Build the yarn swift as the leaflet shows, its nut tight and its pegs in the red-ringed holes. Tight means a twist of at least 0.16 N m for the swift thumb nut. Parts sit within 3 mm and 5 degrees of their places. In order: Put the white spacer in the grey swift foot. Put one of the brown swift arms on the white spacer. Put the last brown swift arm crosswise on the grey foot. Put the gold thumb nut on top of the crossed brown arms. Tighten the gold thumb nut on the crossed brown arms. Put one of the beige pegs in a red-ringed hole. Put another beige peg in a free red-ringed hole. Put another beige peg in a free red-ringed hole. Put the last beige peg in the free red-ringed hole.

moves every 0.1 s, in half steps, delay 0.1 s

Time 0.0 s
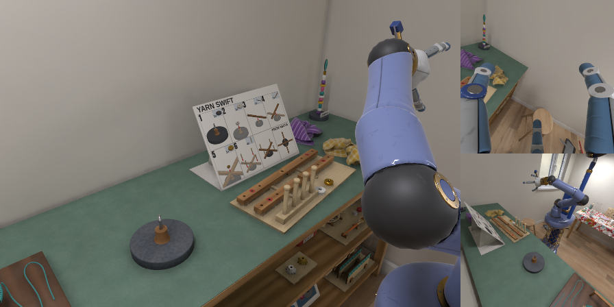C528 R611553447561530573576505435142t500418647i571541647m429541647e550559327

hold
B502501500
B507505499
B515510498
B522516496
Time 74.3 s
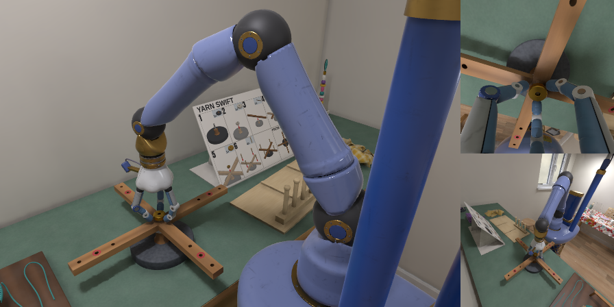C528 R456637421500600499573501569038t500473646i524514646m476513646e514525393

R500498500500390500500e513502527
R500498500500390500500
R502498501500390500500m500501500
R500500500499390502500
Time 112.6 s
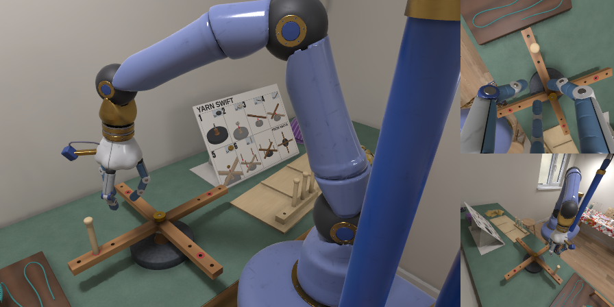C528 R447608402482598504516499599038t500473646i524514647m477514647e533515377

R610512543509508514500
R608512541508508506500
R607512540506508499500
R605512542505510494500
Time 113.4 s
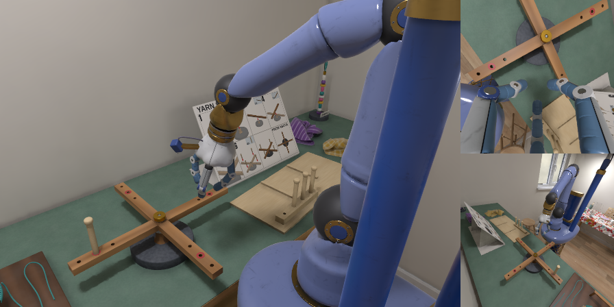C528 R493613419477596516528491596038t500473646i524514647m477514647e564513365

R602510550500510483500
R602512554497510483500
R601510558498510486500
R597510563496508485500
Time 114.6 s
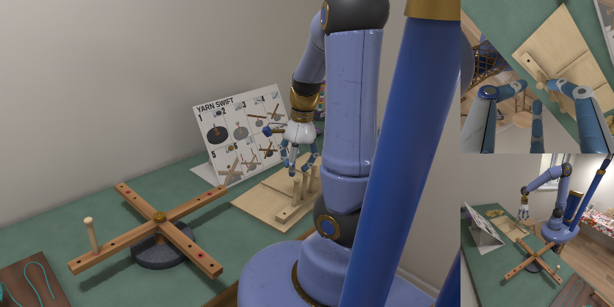C528 R549624456499600499540501592039t500473646i524514647m477514647e544515391

R506508505
hold
R500500500500500500500
hold
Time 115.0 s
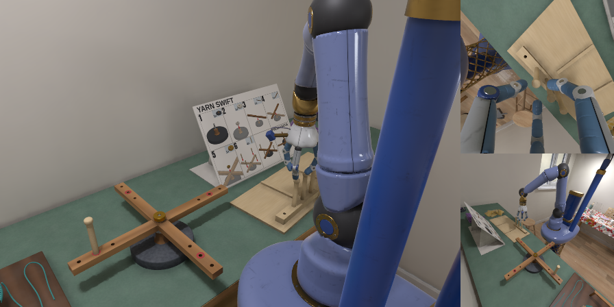C528 R550626457499600499541501591039t500473646i524514647m477514647e543516392

hold
R500510497
R499522494
R498538496
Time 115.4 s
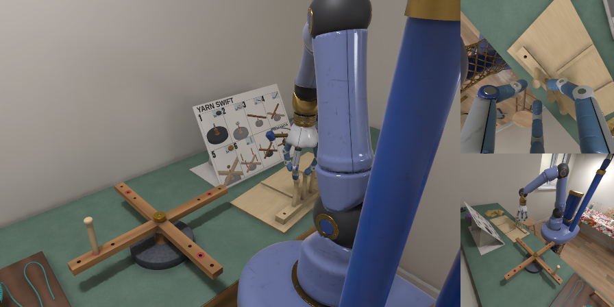C528 R550628457499600499541501591039t500473646i524514647m477514647e542516393

R500548497e474512533
R500544500e476514530
R500532500
R500516500
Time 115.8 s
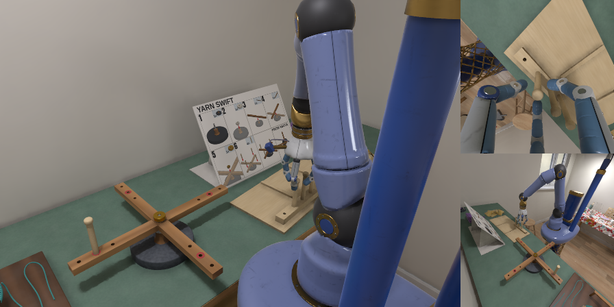C528 R550637456499600499541502591039t500473646i524514647m477514647e538519399

hold
hold
hold
Rt500504500i496498500m504497500
hold
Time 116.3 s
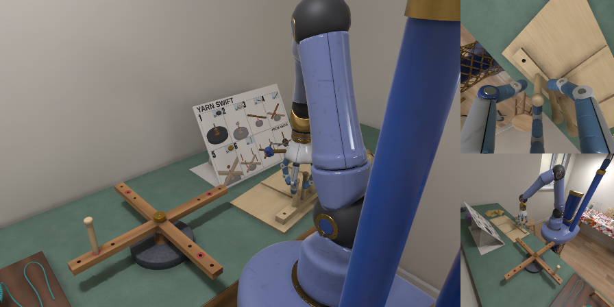C528 R550638456499600499541501591038t500473646i524514647m477514647e538519399

Rt500504500i496498500m504497500
Rt500504500i495497500m505497500
Rt500504500m505498500
Rt500504500i495497500m505498500
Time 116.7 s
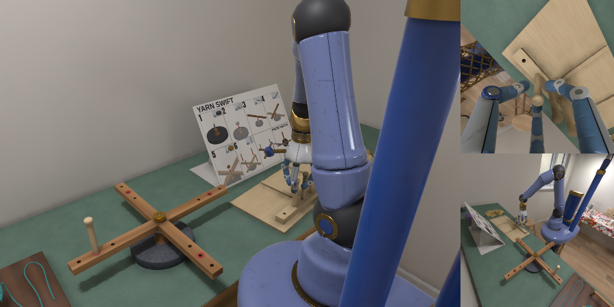C528 R550638456499600499541501591027t500478646i519511647m482510647e538519399

Rt500504500i495497500m505497500
Rt500504500i495497500m505497500
Rt500504501i495497500m505497500
Rt500504501i495497500m505497500
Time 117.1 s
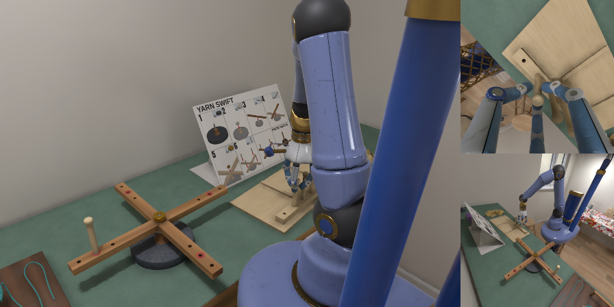C528 R550638456499600499541501591015t500483646i513508647m487507647e538519399

Rt500505500
Rt500505497i493496496m507496496
Rt500514491i481489487m519489487
Rt500522486i472484477m528484477
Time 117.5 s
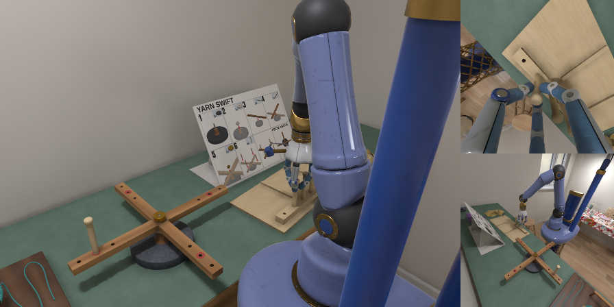C528 R550638456499600499541501591010t500486647i511506647m490506647e538519399

Rt500524485i471483476m529483476
R500496500t500524485i471483475m529483475
R500488500i471482475m529483475
R500480500t500524485
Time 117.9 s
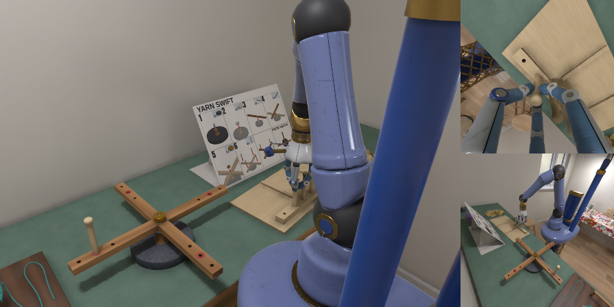C528 R550637456499600499541501591007t500487646i509506646m491505646e538518398

R500470500
R500458500
R501450498
R501446498
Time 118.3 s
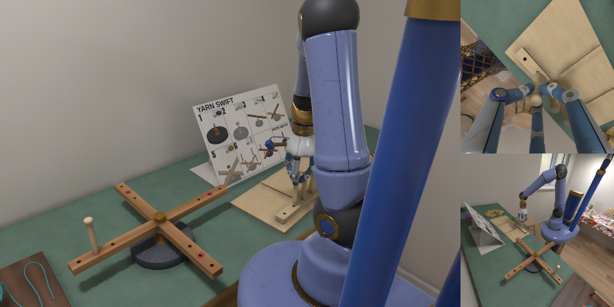C528 R550630456499600499541501591007t500487646i509506646m491505646e542516393

R500456500
R500478500
hold
hold
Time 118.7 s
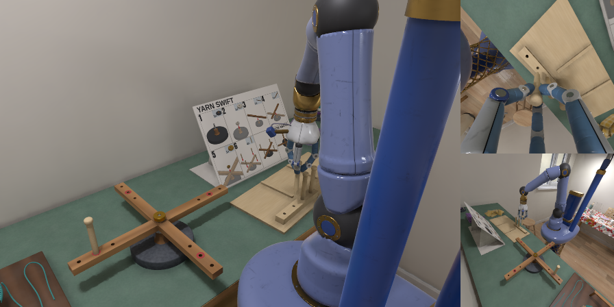C528 R550623456499600499541501591007t500487646i509506646m491505646e544515389

hold
R483484500503498500500
R463470500507496500500i472481476
R434474496513494502500
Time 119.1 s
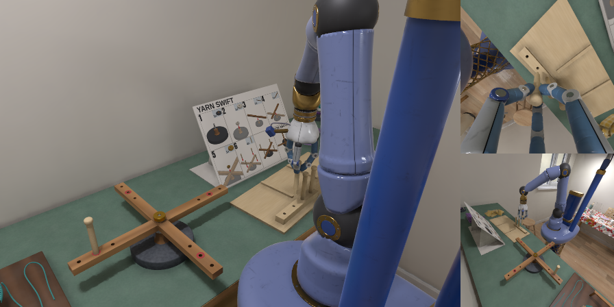C528 R548621456499600500540500592007t500487646i509506646m491505646e546514386

R409486496519492504500
R396494494524490508500
R391494493526488512500
R390494492522486514500
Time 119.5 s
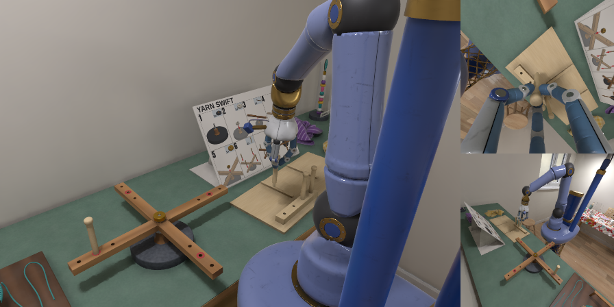C528 R528618456496599515534487593007t500487646i509506646m492505646e550513379

R391494493517484515500
R389494496511484513500i472480475
R391494497506484509500
R391494497503482507500
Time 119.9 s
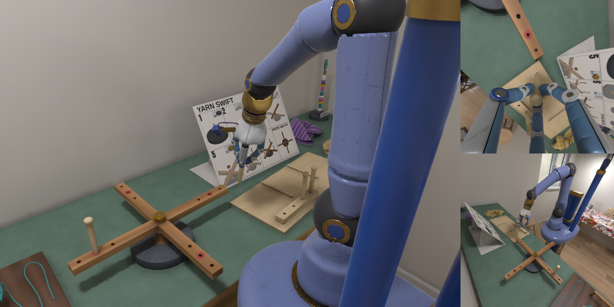C528 R505616455486596525525479594007t500487646i509506646m492505646e546513379

R391494497501482506500
R389494496499482504500
R389494496499482504500
R389494496500482503500
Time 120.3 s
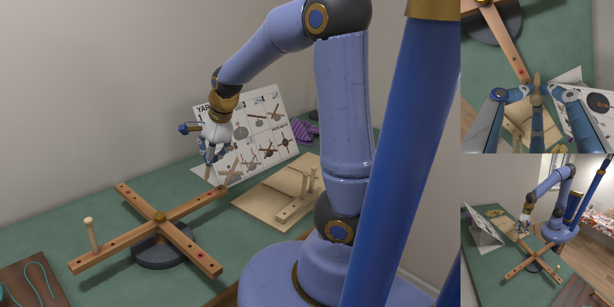C528 R482615454480595523514480597007t500487646i509506646m492505646e535515384

R391494497499482502500
R388494498491482496500
R387494499484484488500
R387496502480486480500t500525484i473479475m528483476
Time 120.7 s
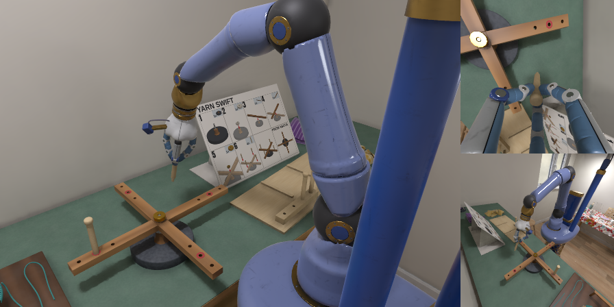C528 R458614454480597516501484599007t500487646i509506646m492505645e519522390

R388496501478486479500
R392496499480488480500
R402500498483492483500
R427514499489494487500
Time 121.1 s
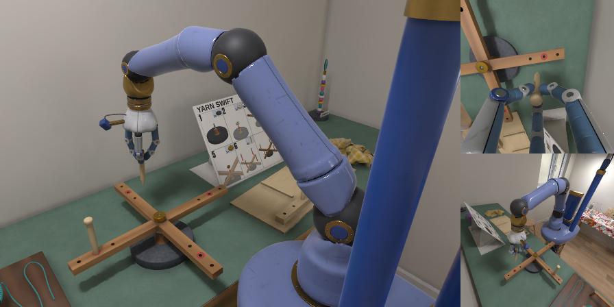C528 R435612453495600500490500600007t500486646i509506646m492505645e497541402

R453524500495496494500
R477516501497498498500m527483477
hold
hold
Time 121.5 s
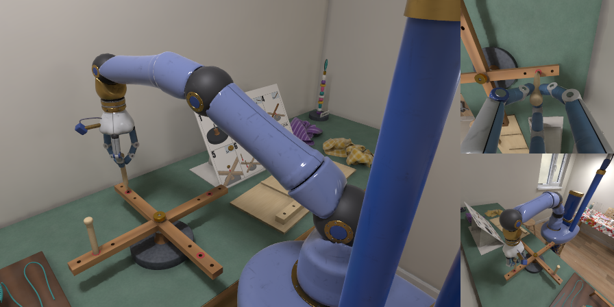C528 R426616453501600495488505599007t500486646i509506646m492505645e490552406

hold
R500504503
R502508504
R502510504
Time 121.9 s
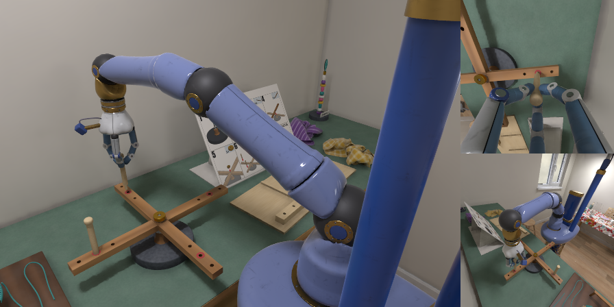C528 R426616453500600495488505599007t500486646i509506646m492505645e490552406

R502508504
R500508503
R500506503i473478475
R500506500
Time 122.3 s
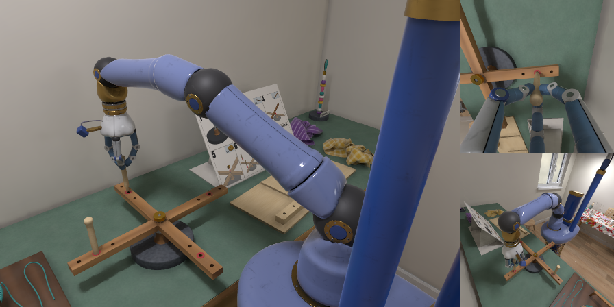C528 R426618454500600495488505599007t500486646i509506646m492505645e490552407

R500508500
R500510500
R500514500m526483478
R500516500
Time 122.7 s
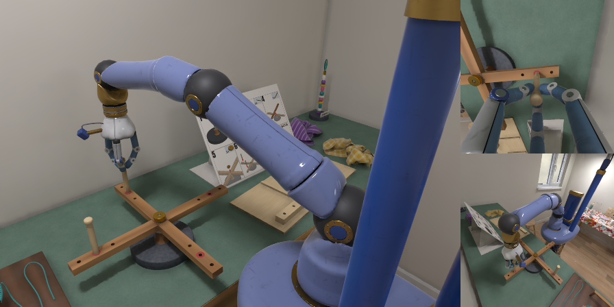C528 R426620454500600495488505599007t500486646i509506646m492505645e490552407

R500516500
R500510500
hold
hold
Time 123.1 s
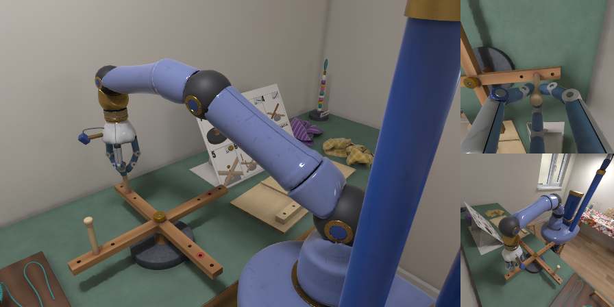C528 R426623454500600495488505599007t500486646i510506646m492505645e490553407

Rt500520489i479482482m520487485
Rt500507497i492493495m507495496
Rt500499500i501500500m499500500
Rt500499500i501501500m499501500
Rt500499500i501501500m499501500
Rt500499499i501501499m499501499
Rt500495499i506503499m494504499
Rt500487499i513507499m488507500
